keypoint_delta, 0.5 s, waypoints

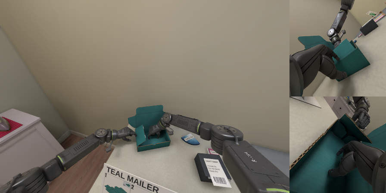R 63 635 417, -1 100 0, -100 -1 -10, 35, tips 13 5 104, 13 68 105, 5 36 62, -8 34 55, -18 31 46. L -75 584 385, 57 80 19, -76 60 -25, 29, tips 13 -7 105, 13 -60 104, 5 -37 62, -9 -33 56, -18 -33 50. Base. Camera 1450, 0 55 83, 100 0 0

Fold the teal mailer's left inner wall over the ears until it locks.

R499508499509500501500502500t500501500i500506500m500500500r500500500l500500500 L527501502475514493502503502t500500500i499473498m500500500r500500500l500500500 B500500499
